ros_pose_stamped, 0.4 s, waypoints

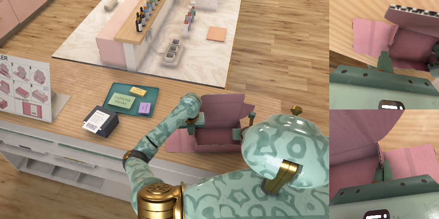R 541 -121 18, 62 0 -78, 0 -100 0, 3. L 498 114 93, 10 -8 -99, -1 -100 8, 0. Base. Camera -141 220 1007, 64 1 -76, -1 -100 -2
right_pose: {position: {x: 0.5413, y: -0.1210, z: 0.0183}, orientation: {x: 0.944, y: -0.001, z: 0.331, w: 0.001}}
right_gripper: {position: 0.0028}
left_pose: {position: {x: 0.4978, y: 0.1135, z: 0.0927}, orientation: {x: 0.998, y: -0.002, z: 0.051, w: 0.041}}
left_gripper: {position: 0.0000}
base: {forward: 0.0000, left: 0.0000, turn_left: 0.000}

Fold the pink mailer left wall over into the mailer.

right_pose: {position: {x: 0.5403, y: -0.1209, z: 0.0068}, orientation: {x: 0.943, y: 0.000, z: 0.334, w: 0.004}}
right_gripper: {position: 0.0043}
left_pose: {position: {x: 0.5295, y: 0.2031, z: 0.0694}, orientation: {x: 0.991, y: 0.002, z: 0.137, w: 0.004}}
base: {forward: 0.0000, left: -0.0001, turn_left: 0.000}
